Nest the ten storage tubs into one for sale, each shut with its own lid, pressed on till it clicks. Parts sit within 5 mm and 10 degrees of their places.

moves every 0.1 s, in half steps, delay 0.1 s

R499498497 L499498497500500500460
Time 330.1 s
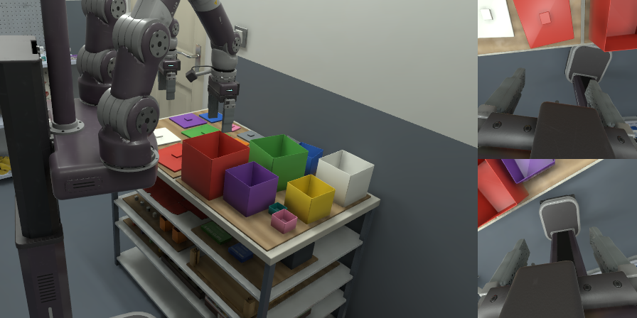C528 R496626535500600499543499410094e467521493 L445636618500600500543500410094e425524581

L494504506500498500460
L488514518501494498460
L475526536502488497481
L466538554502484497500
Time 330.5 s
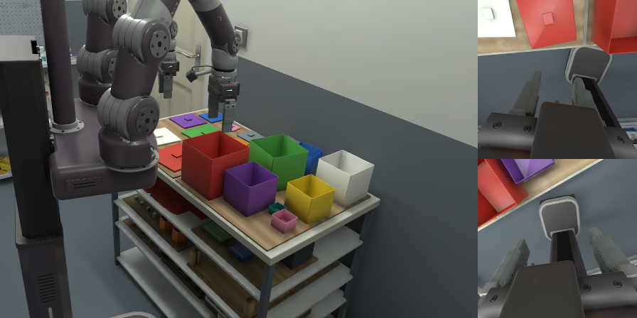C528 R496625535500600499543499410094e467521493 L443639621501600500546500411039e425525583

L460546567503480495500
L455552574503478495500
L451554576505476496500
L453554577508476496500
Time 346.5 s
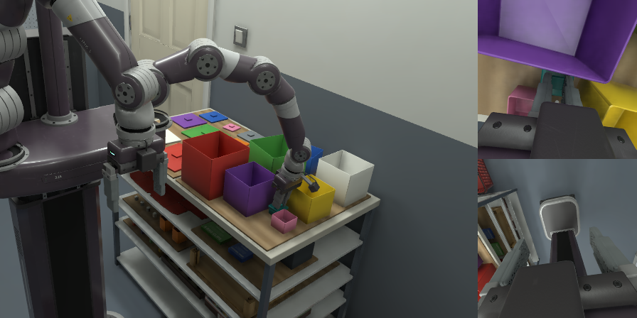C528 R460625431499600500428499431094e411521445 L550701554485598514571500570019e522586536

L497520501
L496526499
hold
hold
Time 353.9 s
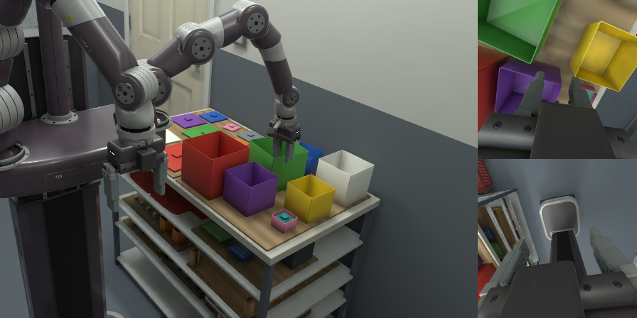C528 R460625431499600500428499431094e411521445 L550667574508599509574500433040e510553549

hold
hold
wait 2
B498501500
B493503500
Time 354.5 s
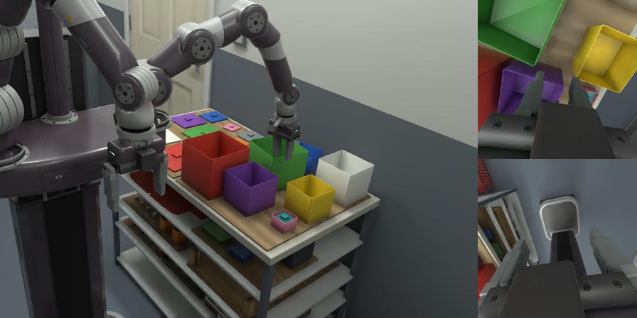C528 R460625431499600500428499431094e411521445 L550666575508599509574500433040e509553551

B485506499
B477509499
B469513499
B462516499
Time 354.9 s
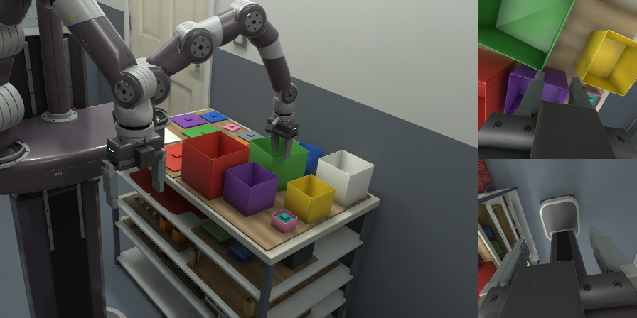C528 R458626436499600500428499431094e408521451 L548666580508599509574500433040e507553556

B456519498
B450521498
B445522498
B441524498
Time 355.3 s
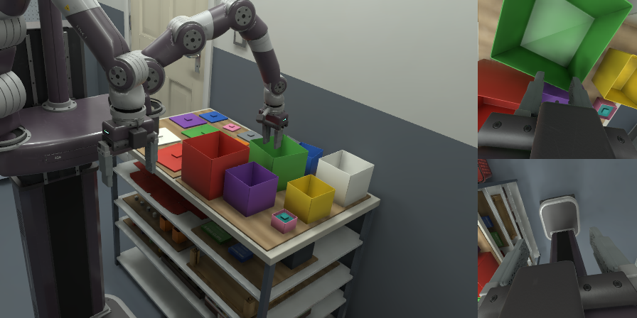C528 R449626458499600500427499431094e398521476 L540667602508599509574500433040e498553581

B438526498
B436527498
B435527498
B435527498
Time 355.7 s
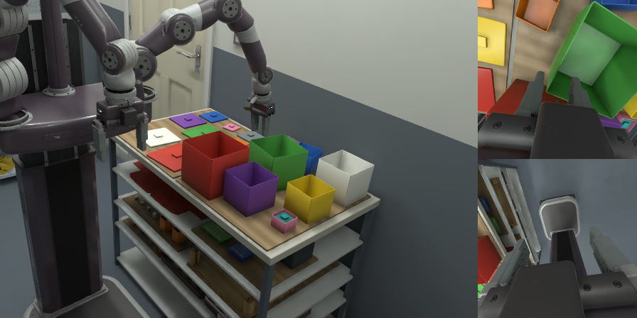C528 R440625482499600500427499432094e390521496 L531666625508599509574500432040e490553601

B436526498
B437525498
B440525498
B444523498
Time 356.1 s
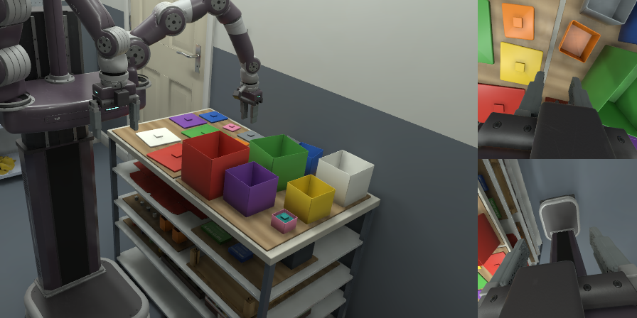C528 R429625510499600500427499432094e379521524 L521666653508599509573500432040e480553628

B449521498
B455519499
B461517499
B468513499
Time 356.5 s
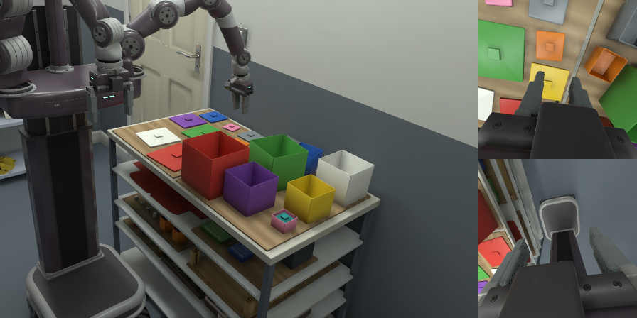C528 R420625533499600500426499432094e371521547 L513666675508599509573500432040e472553650

B475510499
B483507499
B491504500
hold
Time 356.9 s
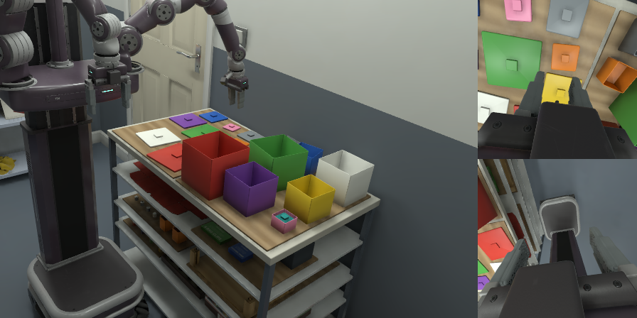C528 R415625545499600500426499433094e366521560 L509666687508599509573500431040e467552662

hold
hold
hold
hold
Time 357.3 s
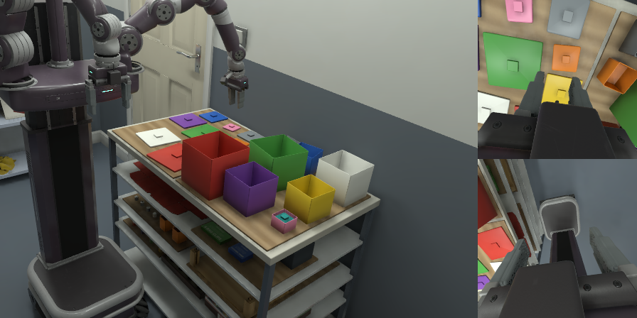C528 R416626544499600500426499433094e366521560 L509666686508599509573500431040e468553663

hold
hold
hold
L497508512
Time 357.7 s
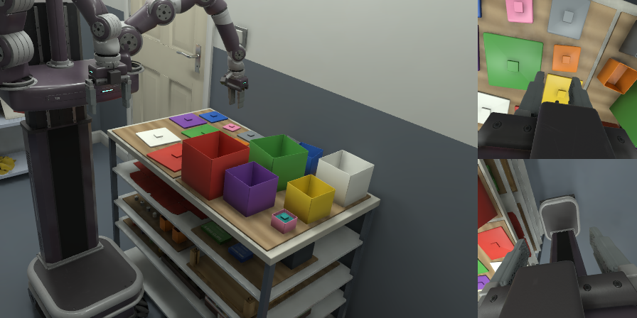C528 R416625544499600500426499433094e367521560 L509666687508599509573500431040e468553663

L496518531499498502500
L495532550499496502500
L494542566497494501500
L495550576496492502500
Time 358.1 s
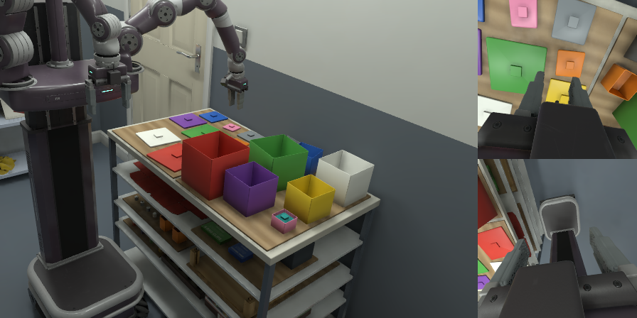C528 R416625544499600500426499433094e367521560 L508672694507599508574500433040e468560670

L493554582498492503500
L492556584499494502500
L493554582499494502500
L492546572499494502500
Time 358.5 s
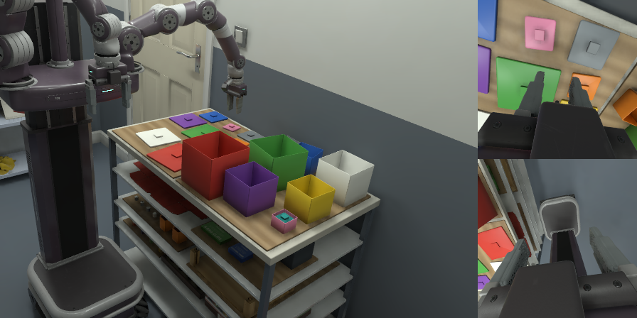C528 R416625544499600500426499433094e366521560 L507683710504600506577500436040e468573678

L494538559499494502500
L495528543500496500500
L498518528
L498506513500498500500
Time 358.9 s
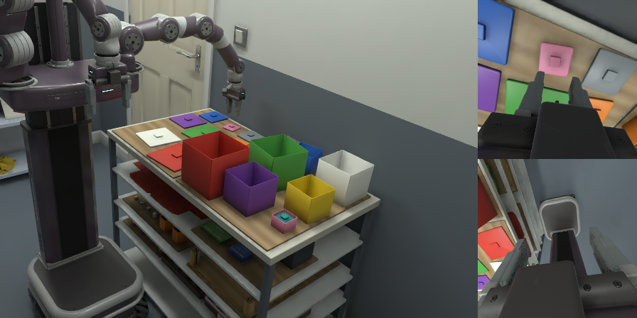C528 R416625544499600500426499433094e366521560 L506692723503600504579500439040e466588685

L498500503
hold
hold
hold
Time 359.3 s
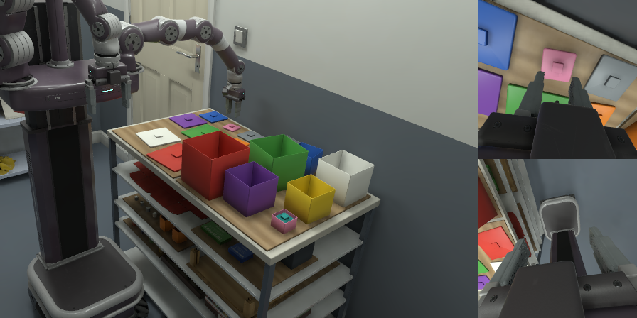C528 R416625544499600500426499433094e366521560 L506693725503600504580500440040e466590686

hold
L498512499
L498526499
L498540499
L498546499501498498500
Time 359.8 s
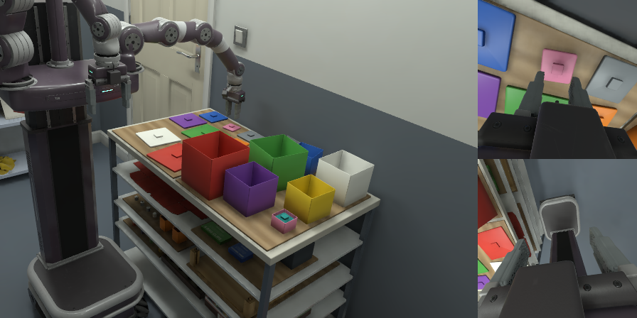C528 R416625544499600500426499433094e366521560 L506696725502600504580500440040e466593686

L498544499
L498534499
L498524499
L498516499
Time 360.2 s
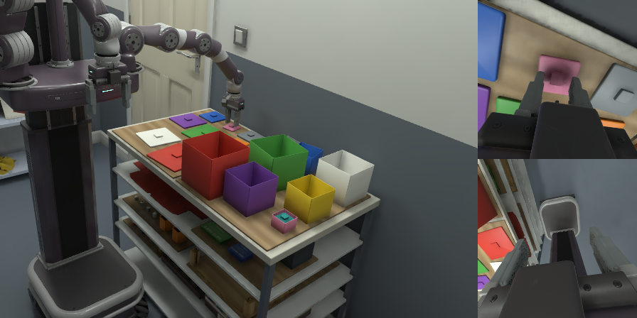C528 R416625544499600500426499433094e366521560 L507705725503600504581500441040e465603686

L498506499
hold
hold
L498498499500500500460
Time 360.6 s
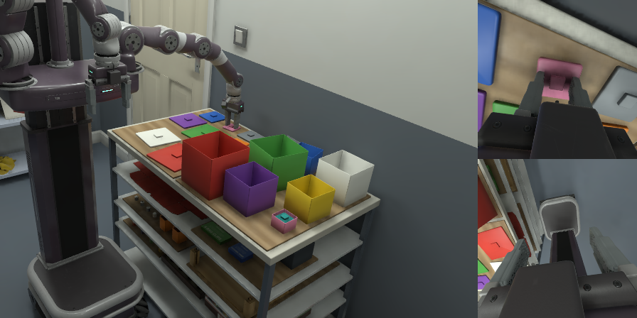C528 R416625544499600500426499433094e366521560 L506708725503600504581500441040e465606685

hold
hold
hold
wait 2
L498480496
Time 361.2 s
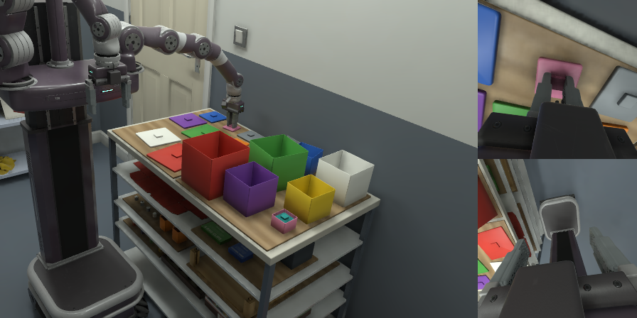C528 R416625544499600500426499433094e366521560 L507708725503600504581500441020e465606685

L497460491
L497440472500502500500
L497430450
L499428427499504502500
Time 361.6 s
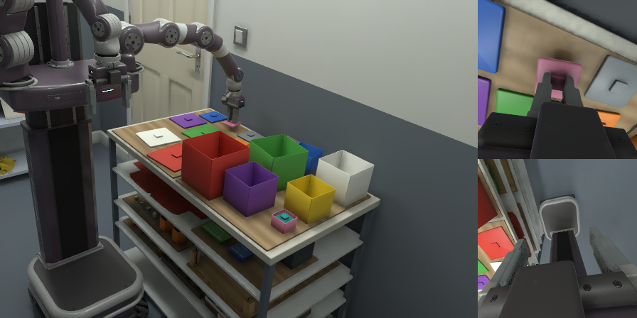C528 R416625544499600500426499433094e366521560 L507697719504600505580500440020e467590684

L500434411499504502500
L501442402499504502500
L501448399499504502500
L500452396499504502500
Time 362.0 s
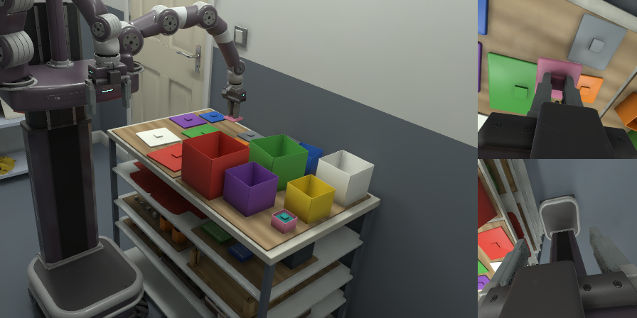C528 R416625544499600500426499433094e366521560 L507686702503600505578501438020e470575676

L500454396497504501500
L500454396497506501500
L500454396
L499456398499504502500
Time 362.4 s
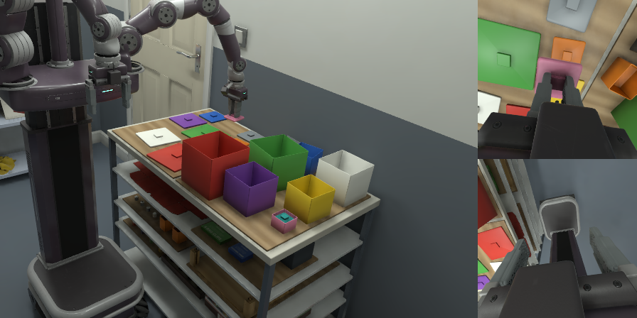C528 R416625544499600500426499433094e367521560 L508676680503600505576501435020e471561663

L499456401499504502500
L500460411497504501500
L500466425
L499476444498502499500
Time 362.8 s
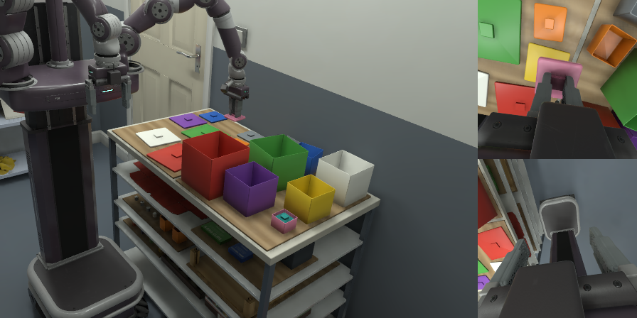C528 R416625544499600500426499433094e367521560 L508667661503600505575501433020e471551649

L500482464500502500500
L498490482
hold
hold
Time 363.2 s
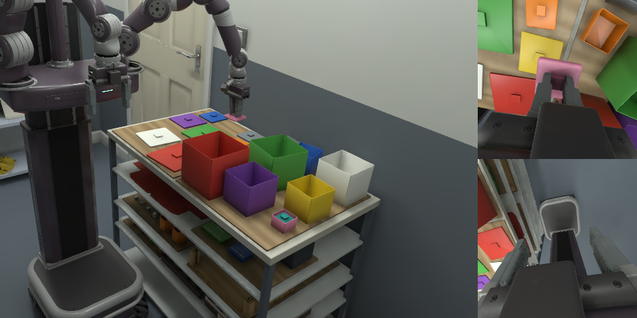C528 R416625544499600500426499433094e367521560 L509664654503600505574501433020e470548644

hold
B503500500
B511500500
B523500500
B536500500
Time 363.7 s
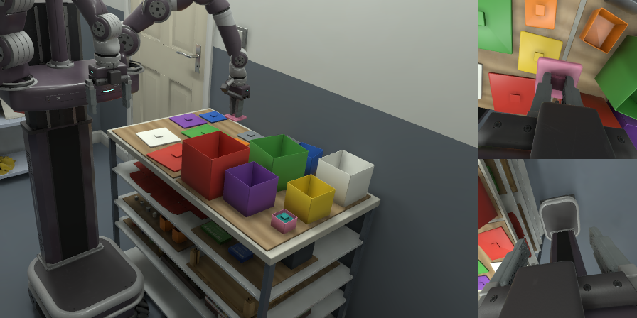C528 R416625544499600500426499433094e368521558 L509664653503600504574500433020e471548642

B546500501
B554499501
B559499501
B562500500
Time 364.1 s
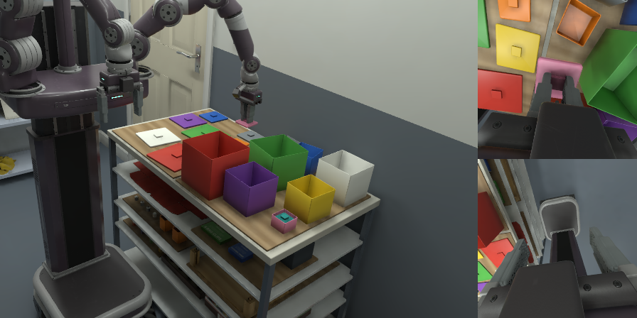C528 R430625529499600500426499432094e380521544 L522665639503600504574501433020e483548629

B562500500
B560499500
B555499501
B547500501
